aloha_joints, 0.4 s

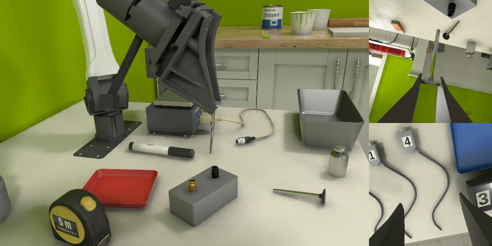R joints 0 29 69 86 88 2, 398 -292 118, -8 3 -100, 2 100 3, 75. L joints 48 -21 128 28 124 32, 327 120 153, 81 -6 -58, 4 100 -4, 24. Camera 415 -267 282, -28 89 -37, 96 29 -4
[0.833, -0.368, 2.228, 0.489, 2.170, 0.557, 0.32, 0.005, 0.514, 1.204, 1.501, 1.543, 0.027, 1.00]

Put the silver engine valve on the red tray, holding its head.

[0.780, -0.308, 2.083, 0.779, 2.040, 0.767, 0.26, 0.005, 0.514, 1.204, 1.501, 1.543, 0.027, 1.00]
